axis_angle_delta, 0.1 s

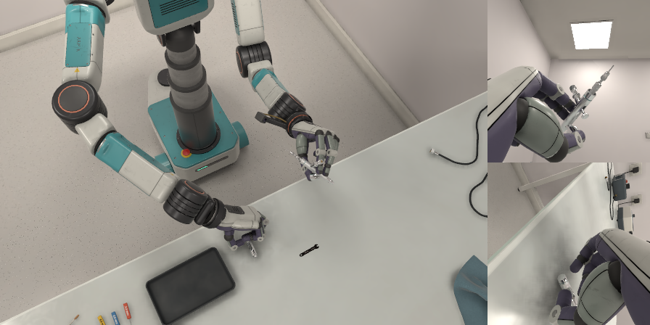R 736 -117 905, 55 0 -84, 0 100 0, 10, tips 17 27 104, 17 69 105, 6 35 86, -9 32 78, -18 32 70. L 710 51 1081, 89 -44 -12, -34 -46 -82, 21, tips 15 -29 122, 23 -65 122, 7 -66 123, -8 -29 64, -17 -31 56. Camera 1019 -266 1928, -42 20 -89, 45 89 -1

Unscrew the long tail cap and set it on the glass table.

right position: 0.0 0.0 0.5; gripper: 0.7; thumb: 0.0 0.3 0.0; index: 0.0 -0.2 0.0; middle: 0.0 0.0 0.0; ring: 0.0 -0.1 -0.1; little: 0.0 0.0 0.1
left position: 0.0 0.0 0.0; rotation: -0.80 0.54 -0.27 0.1; gripper: 0.6; thumb: 0.3 -2.4 -0.9; index: -0.1 0.9 -0.3; middle: -0.1 1.1 -0.4; ring: 0.0 0.0 -0.1; little: 0.1 0.0 0.1
